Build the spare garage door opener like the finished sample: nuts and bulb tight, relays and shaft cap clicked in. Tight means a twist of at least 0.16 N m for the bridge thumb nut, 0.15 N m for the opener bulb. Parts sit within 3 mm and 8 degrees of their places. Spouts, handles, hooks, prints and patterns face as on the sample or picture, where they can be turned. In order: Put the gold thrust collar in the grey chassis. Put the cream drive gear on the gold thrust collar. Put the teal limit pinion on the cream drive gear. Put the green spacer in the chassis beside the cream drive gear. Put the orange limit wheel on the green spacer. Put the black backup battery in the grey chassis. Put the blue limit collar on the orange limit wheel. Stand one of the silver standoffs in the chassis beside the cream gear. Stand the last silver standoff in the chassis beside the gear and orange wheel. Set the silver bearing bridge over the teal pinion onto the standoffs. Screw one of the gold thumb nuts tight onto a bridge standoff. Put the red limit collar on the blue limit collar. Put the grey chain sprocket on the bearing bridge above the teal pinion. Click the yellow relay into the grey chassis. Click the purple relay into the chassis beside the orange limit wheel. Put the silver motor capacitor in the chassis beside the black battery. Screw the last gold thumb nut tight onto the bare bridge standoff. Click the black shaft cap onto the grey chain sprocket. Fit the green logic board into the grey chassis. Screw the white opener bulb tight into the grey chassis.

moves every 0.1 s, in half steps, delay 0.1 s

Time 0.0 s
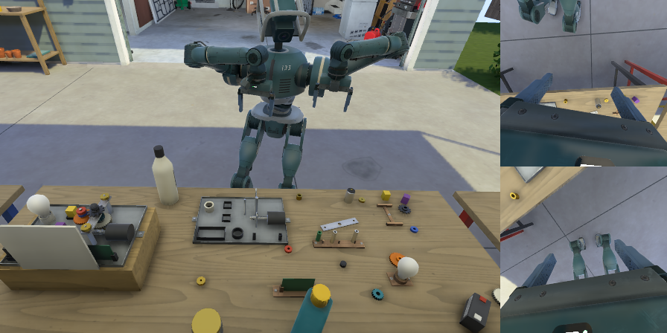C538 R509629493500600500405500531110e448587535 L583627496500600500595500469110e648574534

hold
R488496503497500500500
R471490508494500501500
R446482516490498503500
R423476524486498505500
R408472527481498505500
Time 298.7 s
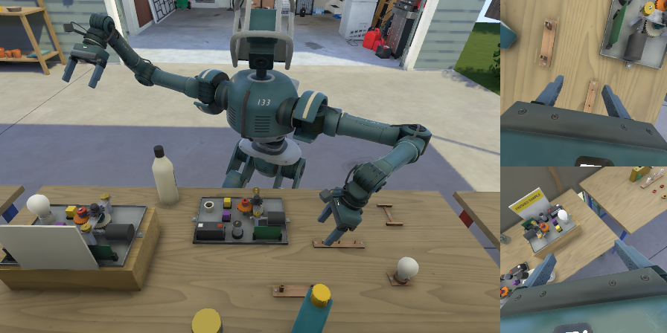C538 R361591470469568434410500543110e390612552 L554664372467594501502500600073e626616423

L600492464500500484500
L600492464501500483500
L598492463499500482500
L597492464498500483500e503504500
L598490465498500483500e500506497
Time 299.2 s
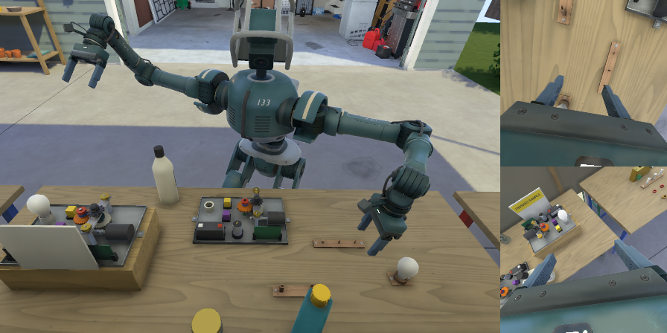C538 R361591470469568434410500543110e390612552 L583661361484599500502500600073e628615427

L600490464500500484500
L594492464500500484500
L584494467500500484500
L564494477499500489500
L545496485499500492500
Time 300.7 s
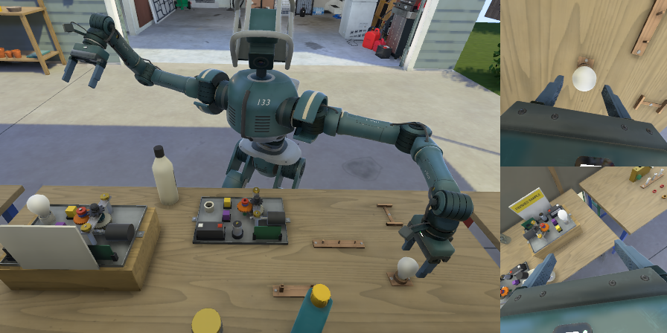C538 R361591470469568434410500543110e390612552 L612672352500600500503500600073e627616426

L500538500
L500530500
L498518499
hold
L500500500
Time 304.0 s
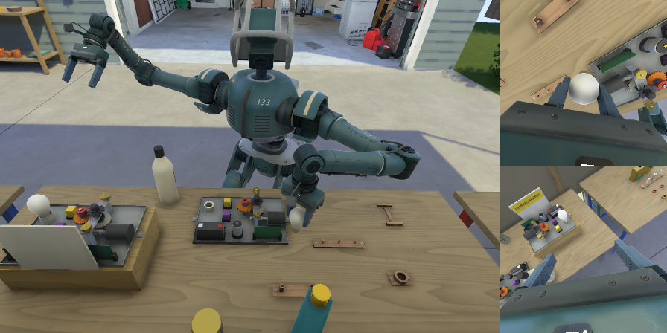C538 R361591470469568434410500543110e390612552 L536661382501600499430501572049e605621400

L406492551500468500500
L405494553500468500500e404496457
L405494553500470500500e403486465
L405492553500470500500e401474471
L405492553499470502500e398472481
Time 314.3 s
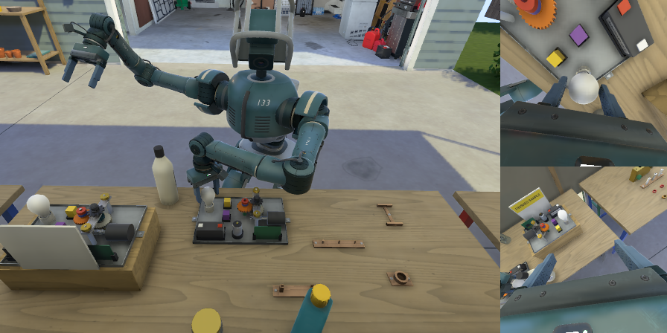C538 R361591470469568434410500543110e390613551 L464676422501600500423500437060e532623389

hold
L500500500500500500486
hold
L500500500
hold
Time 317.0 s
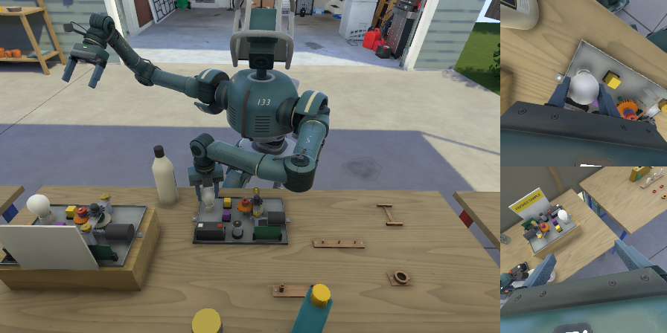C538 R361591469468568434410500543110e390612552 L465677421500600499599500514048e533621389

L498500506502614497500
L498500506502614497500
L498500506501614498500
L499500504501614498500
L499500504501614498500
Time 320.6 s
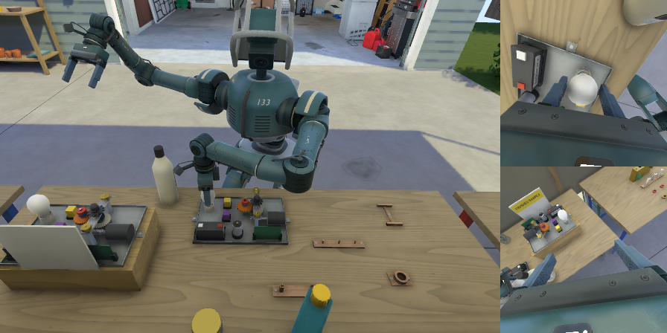C538 R361591470469568434410500543110e390612552 L465677422500600499480501598059e532622389

L500500500500390500500
L500500500500388500500
L500500500499390502500
L500500500499390502500
L500500500500388500500
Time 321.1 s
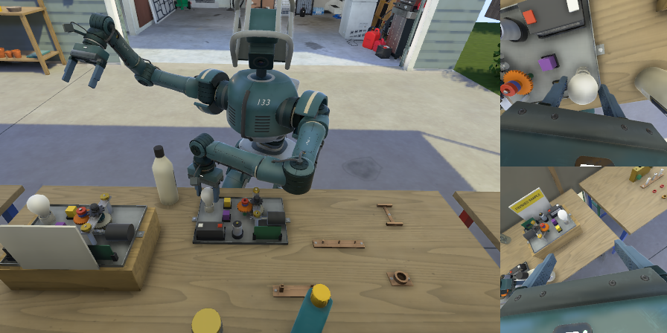C538 R361591470469568434410500543110e390612552 L465677422500600499407500536059e532623389

L500500500500390500500
L500500500499390502500
L500500500499390502500
L500500500500414500500
L500500500500456500500
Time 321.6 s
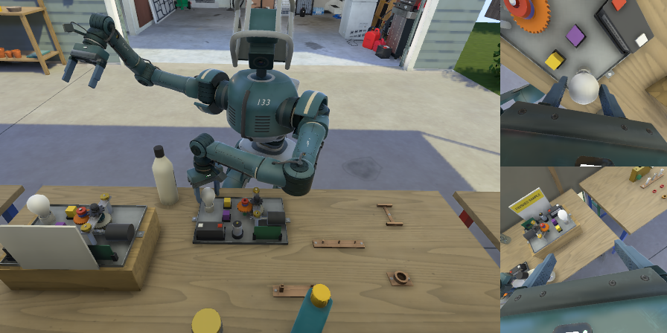C538 R361591470469568434410500543110e390612552 L465677422500600499419500441059e532625390

hold
hold
L500500500500502500487
hold
hold
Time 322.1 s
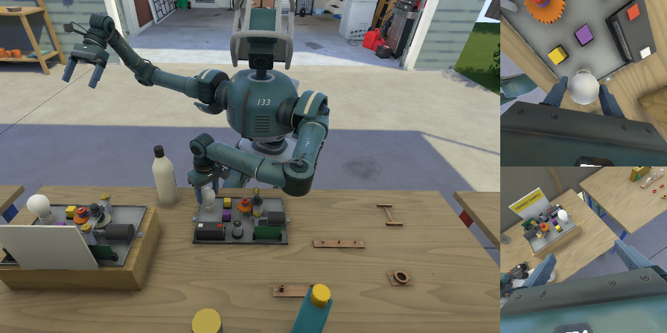C538 R361591470469568434410500543110e390612552 L465677422500600499426500433053e532625390

hold
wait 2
L500500500500546500500
L500500500501592498500
L500500500501612498500
L500500500500612500500
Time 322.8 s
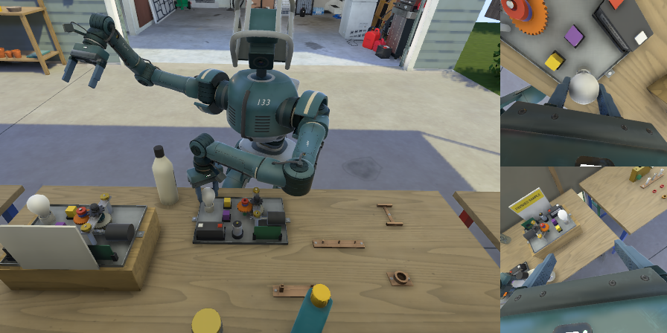C538 R361591470469568434410500543110e390612552 L465677422500600500408500460049e532625390

L498500499500614500500
L498500499501614498500
L497500500501614498500
L497500500501614498500
L496500499500614500500
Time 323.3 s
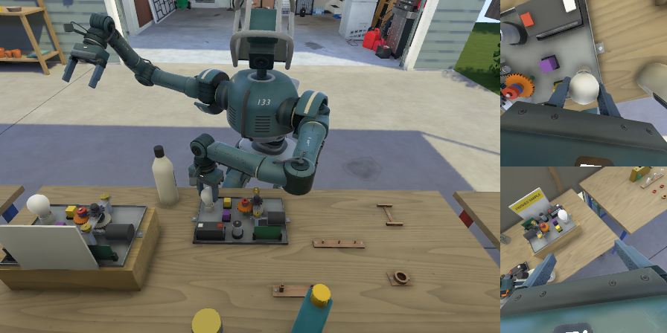C538 R361591470469568434410500543110e390612552 L465677422500600500413500550049e533624389

L496500499500608500500
L494500501500578500500
L494500501500546500500
L494500501500528500500
L493500502499524502500
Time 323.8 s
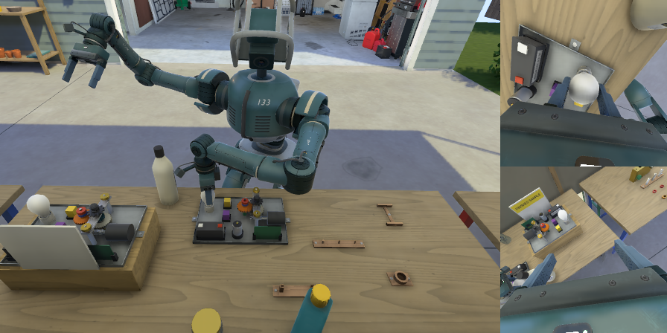C538 R361591470469568434410500543110e390612552 L465677422501600500484500599049e533623389

L493500502499524502500
L493500502500530500500
L495500503500546500500
L495500503502564501500
L495500503502576501500e501488498
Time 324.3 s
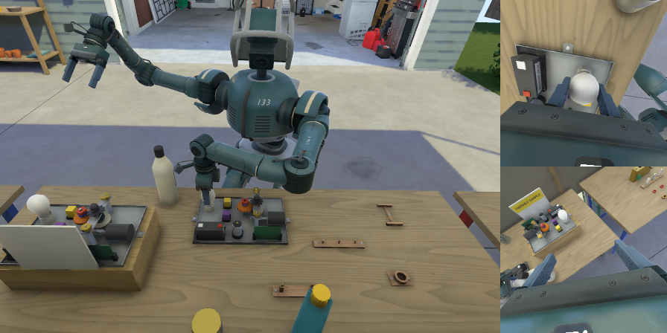C538 R361591470469568434410500543110e390612552 L465677421501600499513501599049e532622389

L495500503502578501500
L495500503502576501500
L493500505502576501500
L495500506503578500500
L495500506503576500500
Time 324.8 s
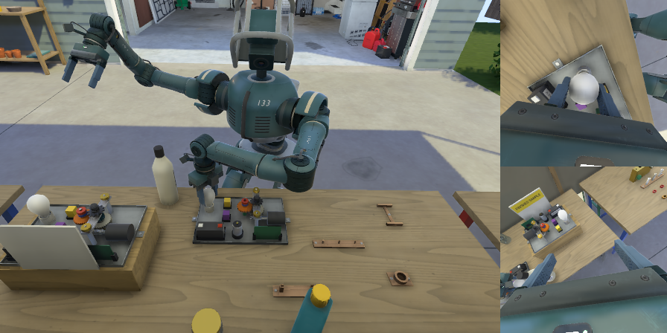C538 R361591470469568434410500543110e389613551 L465678421501600499573500568049e532621389

L496500505503578500500
L496500505503578500500
L498500506501576498500
L498500506501576498500
L498500506501578498500
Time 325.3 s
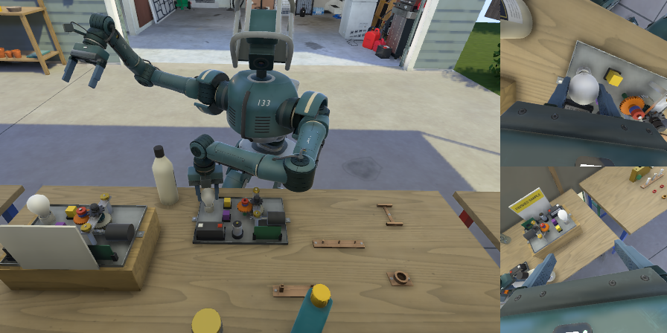C538 R361591470469568434410500543110e390613551 L465678421500600499600500505049e532621389

L498500506503576500500
L498500506503576500500
L498500506501576498500
L499498504501576498500
L499498504501578498500
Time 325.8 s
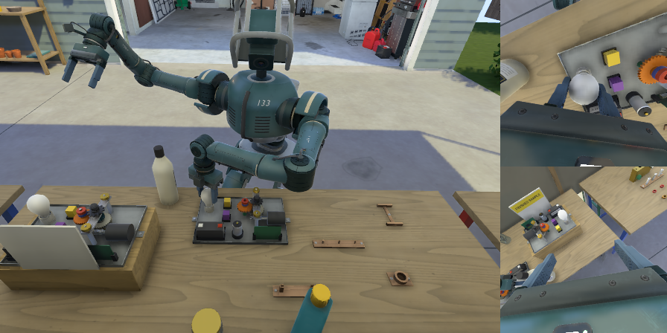C538 R361591470469568434410500543110e390613551 L464678421500600499580500439049e532621389

L499498504501578498500
L499498504501576498500
L499498504501576498500e497488500
L500498503501576498500
L500498503500568500500
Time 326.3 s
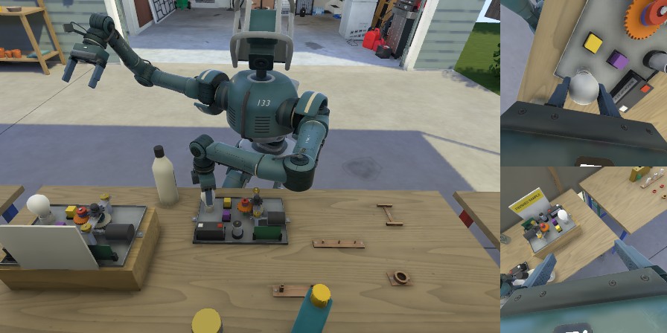C538 R361591470469568434410500543110e390613551 L464678421500600500528500404049e532620389

L500498503500556500500
L500498503500534500500
hold
hold
L500498503500500500511
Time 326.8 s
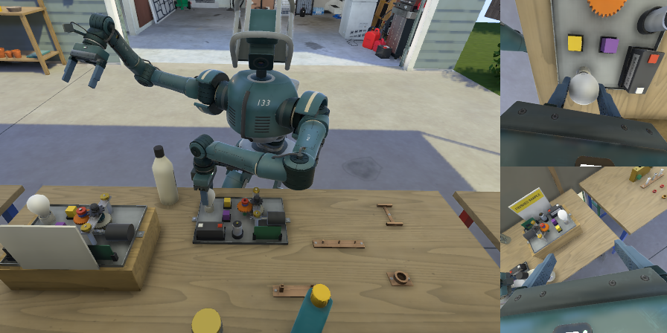C538 R360591470469568434410500543110e390613551 L464678422500600499481499402049e532619389

hold
hold
hold
L501500498500492500500
L500500500500460500500
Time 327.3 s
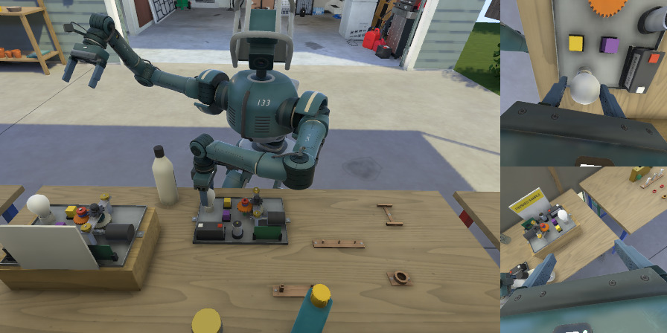C538 R361591470469568434410500543110e390613551 L464678422500600499481499402060e532619389

L500500500500424500500
L500500500500406500500
L500500500500402500500
L500500500499402502500
L500500500499404502500
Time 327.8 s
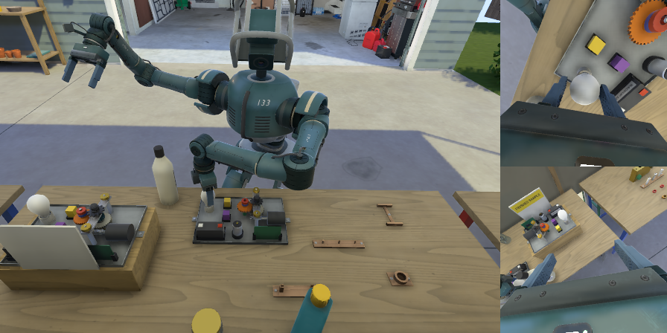C538 R361591470469568434410500543110e390613551 L465678422500600500543499410060e532619389

L500500500500402500500
L500500500500402500500
L500500500499402502500
L500500500499402502500
L500500500500404500500
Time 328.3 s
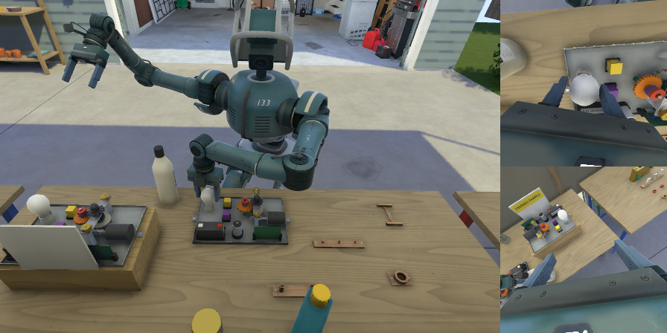C538 R361591470469568434410500543110e390613551 L464678422500600499597499477060e532620389

L500500500500404500500
L500500500499404502500
L500500500499408502500
L500500500500440500500
hold
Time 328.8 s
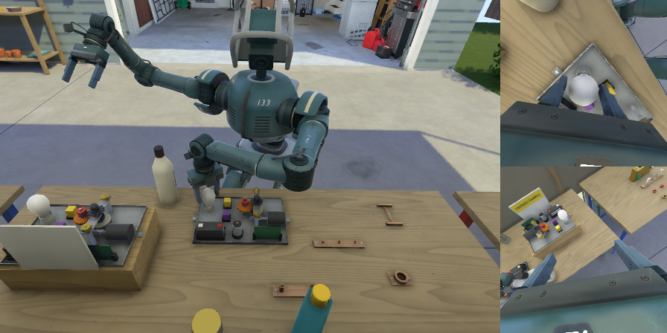C538 R361591470469568434410500543110e390613551 L464678422500600499580500560060e532621389

hold
L502500501500500500487
hold
hold
L502500501500502500500
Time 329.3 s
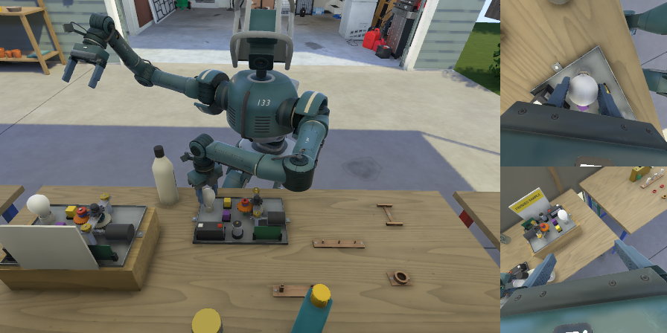C538 R360591470469568434410500543110e390613551 L464678422500600499573500568048e532621389

hold
hold
L502500501500532500500
L502500501500562500500
L502500501500576500500
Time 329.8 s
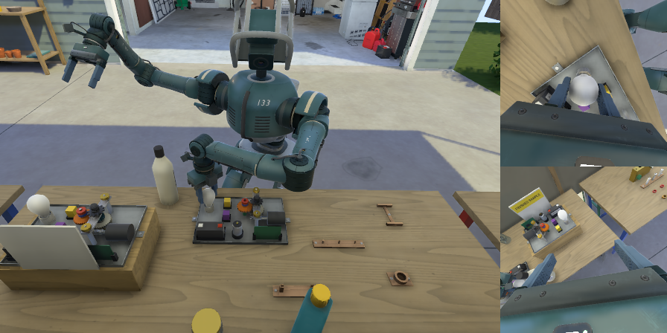C538 R360591470469568434410500543110e390613551 L464678422500600499579500561048e532621389

L502500501501578498500
L502500501501578498500
L500500500500574500500
L500500500500488500500
hold
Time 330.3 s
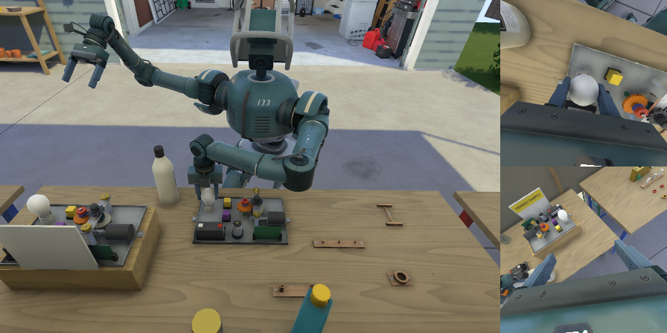C538 R361591470469568434410500543110e390613551 L465678422500600500600500503048e532621389

hold
hold
hold
L500500500500514500500
L500500500500528500500
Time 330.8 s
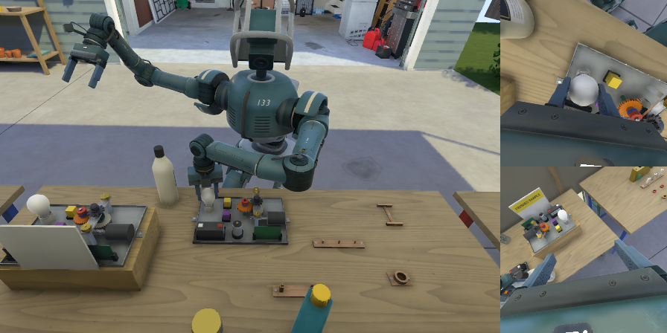C538 R361591470469568434410500543110e390613551 L465678422501600500599500514048e532621389

L500500500500534500500
L500500500500534500500
L500500500500522500500
hold
hold
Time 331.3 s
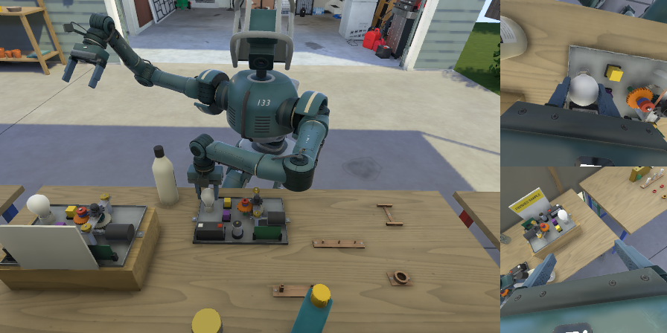C538 R361591470469568434410500543110e390613551 L465678422501600500600499490048e532621389

L498500499500502500516
hold
hold
hold
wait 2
L502482501
